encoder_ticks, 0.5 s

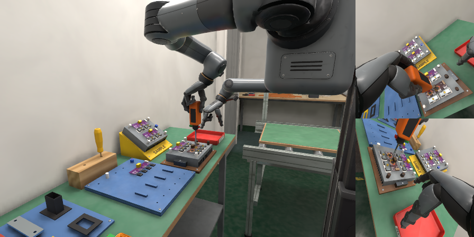R joints -13 52 -3 113 70 -58 -34, 456 -346 109, 0 1 -100, 72 70 1, 71, tips 17 -13 122, 29 105 124, 6 44 75, -13 40 67. L joints 90 17 -84 90 -126 83 -79, 456 -154 230, -3 -2 -100, -100 -8 3, 35, tips 15 -21 123, 26 -71 124, 6 -73 124, -14 -43 57. Torso joints 810. Base. Camera 38 665 414, 51 -82 -24, -85 -52 -2
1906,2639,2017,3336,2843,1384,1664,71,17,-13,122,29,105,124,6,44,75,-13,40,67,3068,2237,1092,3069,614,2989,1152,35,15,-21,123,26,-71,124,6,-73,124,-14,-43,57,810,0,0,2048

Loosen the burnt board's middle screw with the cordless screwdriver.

1907,2639,2018,3336,2844,1383,1665,71,17,-12,122,29,105,124,6,43,75,-13,40,67,3068,2238,1094,3072,617,2996,1149,20,23,-72,99,24,-43,115,6,-46,113,-13,-43,57,808,0,0,2048
